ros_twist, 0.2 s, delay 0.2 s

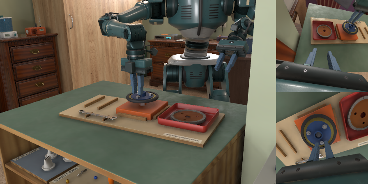R 557 -266 103, 0 1 -100, 54 84 1, 18. L 445 57 158, 55 -45 -70, -64 -77 -1, 36. Base. Camera 1516 -156 396, -95 -11 -30, -10 99 -4

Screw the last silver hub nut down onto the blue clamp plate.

right_twist: {linear: {x: -0.001, y: 0.000, z: -0.059}, angular: {x: 0.00, y: 0.00, z: 0.82}}
right_gripper: {position: 0.018}
left_twist: {linear: {x: 0.000, y: 0.000, z: 0.000}, angular: {x: 0.00, y: 0.00, z: 0.00}}
left_gripper: {position: 0.036}
cmd_vel: {linear: {x: 0.000, y: 0.000}, angular: {z: 0.00}}
